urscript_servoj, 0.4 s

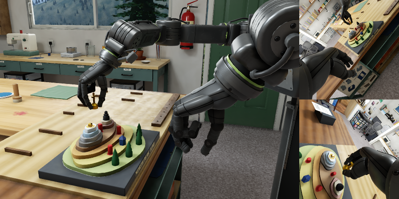R joints 92 13 -91 68 63 -65 52, 662 -1 156, 0 -1 -100, 99 16 -1, 13, tips 13 25 105, 21 49 106, 5 51 106, -8 34 51, -18 33 47. L joints 95 76 -89 101 105 -60 -22, 510 330 183, 0 0 -100, -72 70 0, 15, tips 13 -25 105, 20 -54 105, 6 -53 106, -8 -34 56, -18 -33 50. Torso joints 667. Base. Camera 663 649 366, -22 -93 -30, -97 23 1
servoj([1.6006, 0.2288, -1.5956, 1.1925, 1.1060, -1.1389, 0.9109]) # right
rq_move(215) # right
set_thumb([0.013, 0.025, 0.105]) # right
set_index([0.021, 0.049, 0.106]) # right
set_middle([0.005, 0.051, 0.106]) # right
set_ring([-0.008, 0.034, 0.051]) # right
set_little([-0.018, 0.033, 0.047]) # right
servoj([1.6498, 1.3299, -1.5566, 1.7656, 1.8322, -1.0488, -0.3841]) # left
rq_move(207) # left
set_thumb([0.013, -0.025, 0.105]) # left
set_index([0.020, -0.054, 0.105]) # left
set_middle([0.006, -0.053, 0.106]) # left
set_ring([-0.008, -0.034, 0.056]) # left
set_little([-0.018, -0.033, 0.050]) # left
set_torso([0.667])
set_base([0.000, 0.000, 0.0000])

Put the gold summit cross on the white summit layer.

servoj([1.5651, 0.0483, -1.5686, 0.9603, 1.1285, -1.0728, 0.7696]) # right
rq_move(255) # right
set_thumb([0.015, 0.031, 0.104]) # right
set_index([0.020, 0.046, 0.105]) # right
set_middle([0.005, 0.048, 0.105]) # right
set_little([-0.018, 0.034, 0.046]) # right
servoj([1.6503, 1.3297, -1.5563, 1.7671, 1.8321, -1.0487, -0.3822]) # left
set_index([0.019, -0.053, 0.105]) # left
set_little([-0.018, -0.033, 0.049]) # left
set_base([0.000, 0.000, -0.0001])
